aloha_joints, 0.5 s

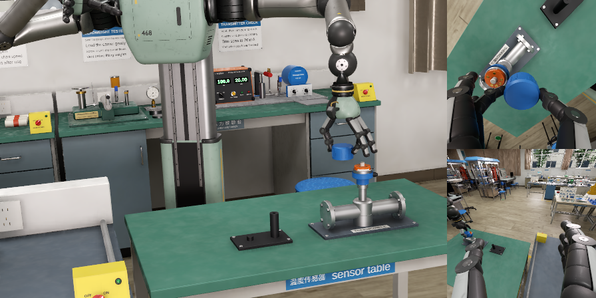R joints 65 58 -30 142 -61 -18 -156, 507 -77 1427, 68 67 -29, 71 -70 7, 126, tips 0 -75 145, 23 74 147, 0 74 147, -23 74 147. L joints 87 78 -103 78 -74 3 158, 443 604 1022, 0 -1 -100, -39 -92 1, 52, tips 0 37 145, 23 -80 144, 0 -33 146, -23 -82 144. Torso joints 908. Base. Camera 2204 686 1437, -95 -23 -23, -22 97 -5
[1.518, 1.362, -1.802, 1.364, -1.294, 0.056, 2.752, 0.41, 0.000, 0.037, 0.145, 0.023, -0.080, 0.144, 0.000, -0.033, 0.146, -0.023, -0.082, 0.144, 1.131, 1.013, -0.527, 2.485, -1.069, -0.309, -2.728, 1.00, 0.000, -0.075, 0.145, 0.023, 0.074, 0.147, 0.000, 0.074, 0.147, -0.023, 0.074, 0.147, 0.908, 0.000, 0.000, 0.000]

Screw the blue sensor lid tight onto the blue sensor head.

[1.509, 1.306, -1.796, 1.170, -1.303, 0.096, 2.702, 0.30, 0.000, 0.020, 0.142, 0.023, -0.078, 0.145, 0.000, -0.010, 0.140, -0.023, -0.082, 0.144, 1.133, 1.015, -0.525, 2.487, -1.070, -0.307, -2.725, 1.00, 0.000, -0.075, 0.145, 0.023, 0.074, 0.147, 0.000, 0.074, 0.147, -0.023, 0.074, 0.147, 0.908, 0.000, 0.000, 0.000]
